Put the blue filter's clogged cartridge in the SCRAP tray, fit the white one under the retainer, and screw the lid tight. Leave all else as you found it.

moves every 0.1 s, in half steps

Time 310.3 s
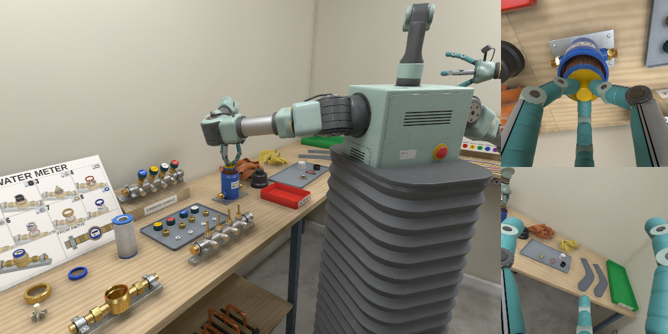C519 R692511560418507557558501582142t500418647i571541647m429541647e741573505 L476605560500600500470500405014t500515646i513493646m487492645e471554490

hold
L499482499
L500464497
L506442492500502500500
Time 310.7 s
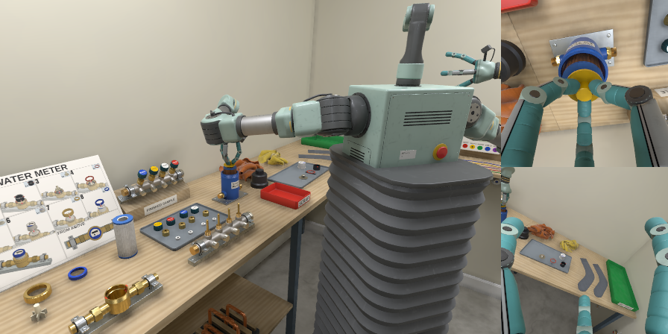C519 R692511560418507557558501582142t500418647i571541647m429541647e741573505 L476602561500600500470500405014t500515645i513493646m487492645e471553491

L513430482500504500500
L533430459500510500500
L553438437500514500500
L574454416500520500500
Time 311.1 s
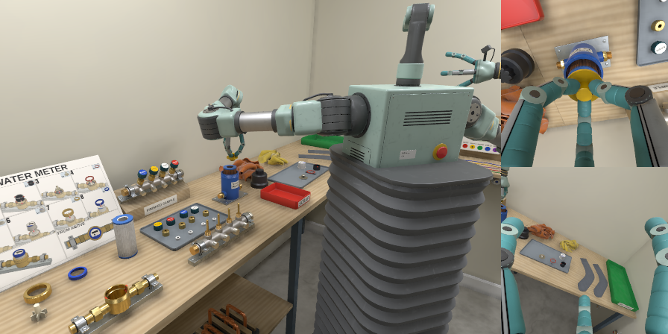C519 R692511560418507557558501582142t500418647i571541647m429541647e741573505 L481592555500600500465500406014t500514645i513493646m487492645e469548488

L586470402500524500500
L593492395500532500500
L591514393500536500500
L586546402499540499500
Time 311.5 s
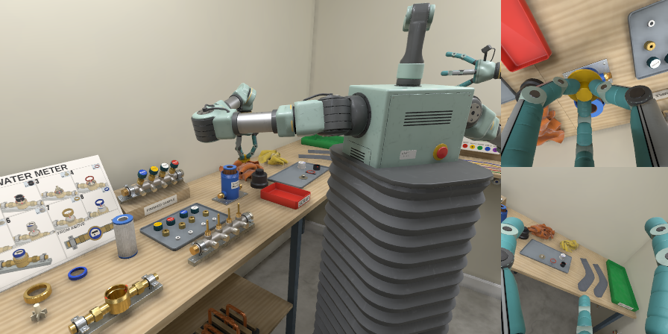C519 R692511560418507557558501582142t500418647i571541647m429541647e741573505 L494591540499600500451500413014t500514645i513493646m487492645e466548478

L576574412499542499500
L561600428499542499500
L547618442500540497500
L533632459500536497500
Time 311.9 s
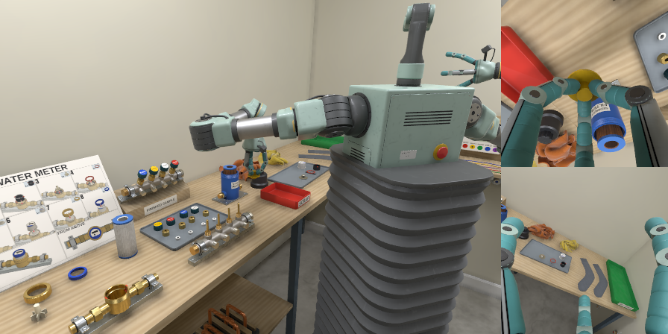C519 R692511560418507557558501582142t500418647i571541647m429541647e741573505 L503606529499600500433500425014t500514645i513493646m487492645e465553470

L524638471500532497500
L516636479500526500500
L511628486500520500500
L506610492500514500500
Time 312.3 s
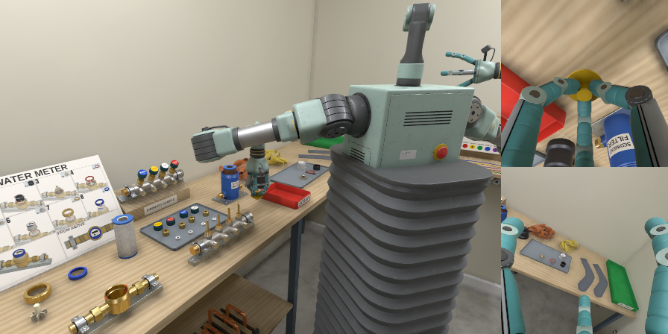C519 R692511560418507557558501582142t500418647i571541647m429541647e741573505 L505627526500600500424500435014t500514645i513493646m487492645e467561467

L503588494
L500566494
L500548497
L499528496500502500500
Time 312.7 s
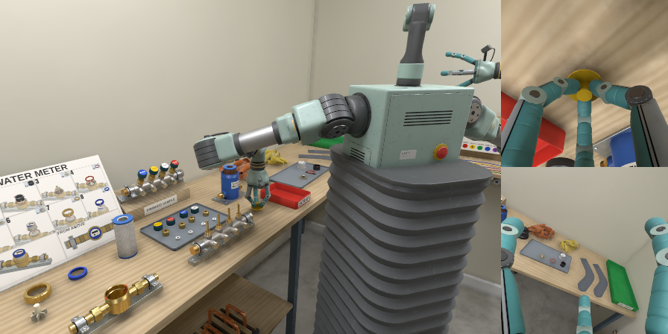C519 R692511560418507557558501582142t500418647i571541647m429541647e741573505 L506638526500600500422500437014t500514645i513493646m487492645e469567467

L499514499
hold
hold
hold
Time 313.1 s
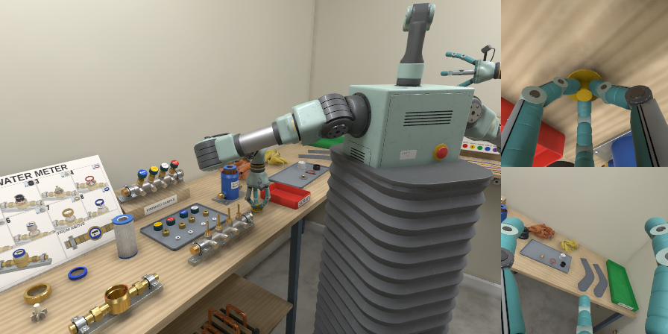C519 R692511560418507557558501582142t500418647i571541647m429541647e741573505 L506639526500600500422500438014t500515645i513493646m487492646e469568467

hold
Lt500493497i490505495m508505496
Lt500501500i499500500m501500500
Lt500502500i501499500m499499500
Lt500503500i502499500m498499500
Lt500503500i503498500m497498500
Lt500505500i506497500m495497500
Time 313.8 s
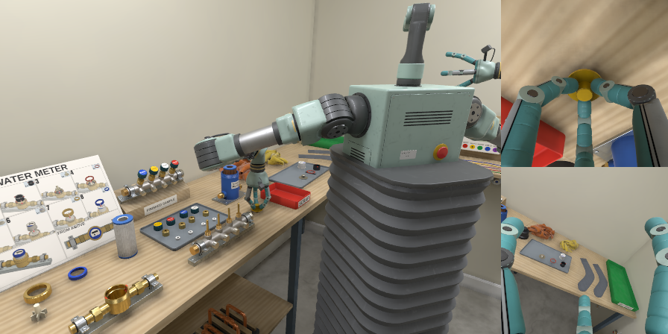C519 R692511560418507557558501582142t500418647i571541647m429541647e741573505 L506639526500600500422500438020t500518646i515491646m484491646e469568467

Lt500505500
hold
Lt500503501i502499500
Li501499500m499499501
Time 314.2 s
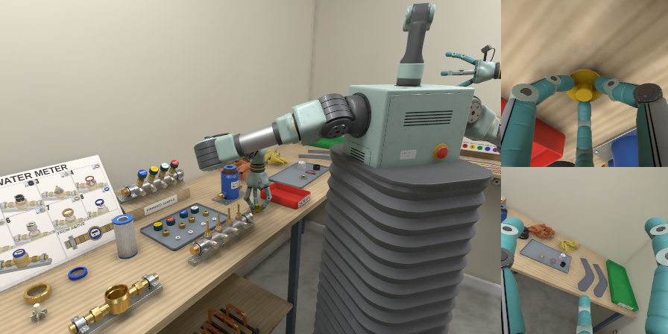C519 R692511560418507557558501582142t500418647i571541647m429541647e741573505 L506639526500600500422500438030t500523646i520489646m480488646e469568467

L500488497t500509501i508495500m492495501
L500472497t500517500i515491500m485491500
L499448499501498501500t500519500i517490500m483490500
L499422499
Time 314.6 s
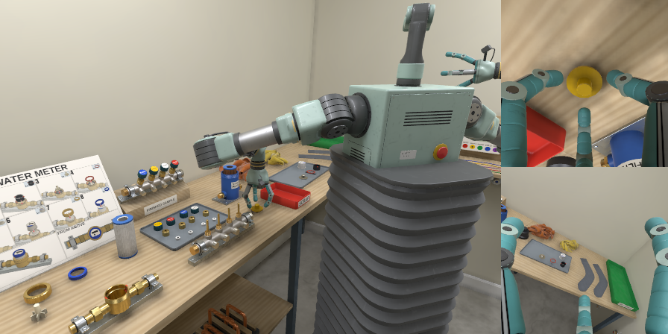C519 R692511560418507557558501582142t500418647i571541647m429541647e741573505 L506635526500600500422500437063t500540647i534480647m466480647e468567467

L499398501504494501500m493496500
L496380504507490504500
L489368511510486507500t500501500
L480364520514482509500
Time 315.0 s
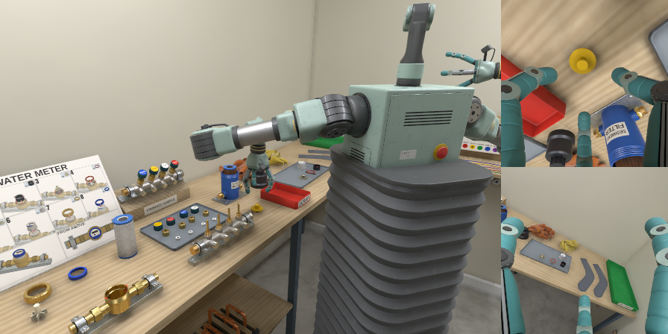C519 R692511560418507557558501582142t500418647i571541647m429541647e741573505 L505617527497600504425500434072t500544647i538478646m462478647e466560467

L469368531515476510500
L456380546518472510500
L439400563521470510500
L424426580520470509500
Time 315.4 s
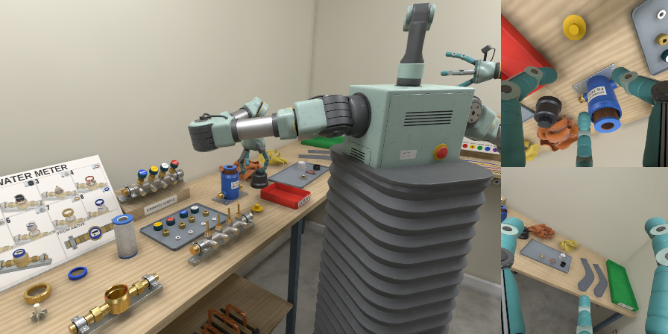C519 R692511560418507557558501582142t500418647i571541647m429541647e741573505 L498600535491599512435504424072t500544647i538478646m462478647e465553469

L416454591514472506500
L409474598507474501500
L410490597500478497500
L414496590499484496500
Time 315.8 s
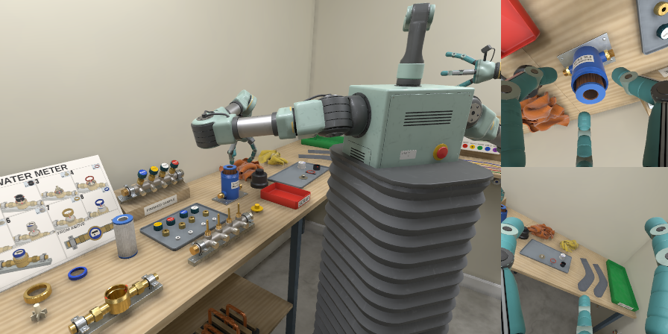C519 R692511560418507557558501582142t500418647i571541647m429541647e741573505 L485596550489598514446506416072t500544647i538478646m462478647e466552476

L429500576499488496500
L444502557500492497500
L461504538
hold
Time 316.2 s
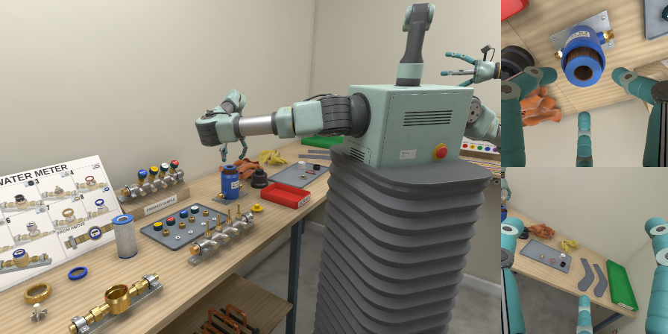C519 R692511560418507557558501582142t500418647i571541647m429541647e741573505 L477597559490599513450507414072t500544647i538478646m462478647e468552483

hold
L496498501
hold
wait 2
L501516499
